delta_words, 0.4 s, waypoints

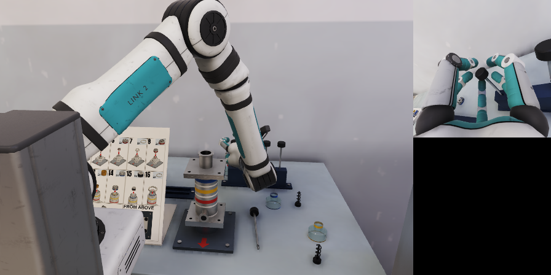R 93 363 966, -16 2 99, 0 100 -2, 40, tips 0 -26 146, 26 -9 147, 17 23 146, -18 24 146, -27 -9 146. Base. Camera 520, 0 34 94, 100 1 0

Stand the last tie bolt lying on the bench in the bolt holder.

R right 3 near 22 open 1t500498500i500500500m500500500r501499500l500500500 B500500500
